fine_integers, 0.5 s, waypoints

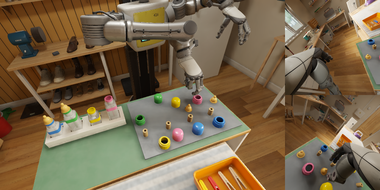R 632 -54 971, -1 0 -100, 100 -6 -1, 40, tips 14 23 134, 25 79 136, 7 79 135, -11 43 71. L 530 243 1096, 0 0 -100, -96 -29 0, 104, tips 9 10 133, 25 -112 135, 7 -113 135, -11 -113 131. Base. Camera 1024 -445 1413, -70 26 -66, 42 90 -9
63230,-5435,97103,-22891,-21470,92,4005,1401,2274,13397,2543,7880,13571,710,7917,13531,-1057,4303,7115,53049,24290,109561,-25198,18705,8,10370,877,991,13309,2489,-11246,13485,650,-11256,13531,-1137,-11326,13128,0,0,0

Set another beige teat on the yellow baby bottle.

66495,7771,92636,-21015,-23307,-66,3942,1369,2288,13395,2540,7884,13569,707,7922,13528,-1059,4302,7125,53045,24328,109557,-25202,18713,-8,10370,877,990,13309,2490,-11247,13484,651,-11254,13532,-1138,-11326,13128,-4,6,2
